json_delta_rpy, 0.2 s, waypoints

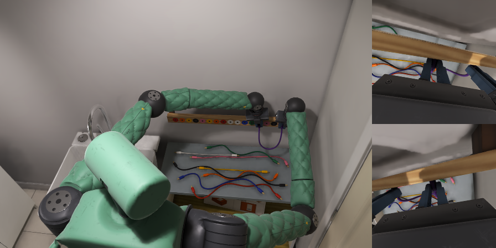R 881 -442 277, 25 17 -95, 7 -98 -16, 14. L 877 -325 278, 17 -15 -97, 6 -99 16, 14. Camera -262 -316 1534, 64 22 -73, 21 -97 -11

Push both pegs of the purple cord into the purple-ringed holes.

{"right": {"position": {"x": 1.7, "y": 1.0, "z": -2.3}, "rotation": {"roll": -0.2, "pitch": -0.3, "yaw": 0.0}, "grip": 0.23}, "left": {"position": {"x": 1.6, "y": 0.5, "z": -2.3}, "rotation": {"roll": 0.2, "pitch": -0.3, "yaw": 0.1}, "grip": 0.25}}
